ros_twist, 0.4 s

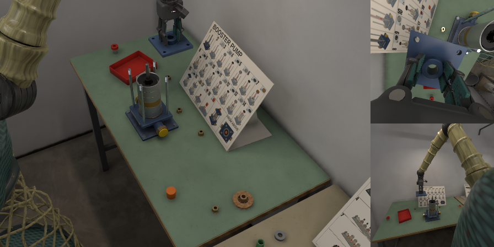R 653 -510 270, 0 1 -100, -63 77 1, 45. Base. Camera -584 -813 1112, 69 14 -71, 20 -98 0

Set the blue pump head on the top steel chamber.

twist: {linear: {x: -0.179, y: -0.034, z: 0.098}, angular: {x: 0.00, y: 0.00, z: 0.02}}
gripper: {position: 0.034}
cmd_vel: {linear: {x: 0.000, y: 0.000}, angular: {z: 0.000}}
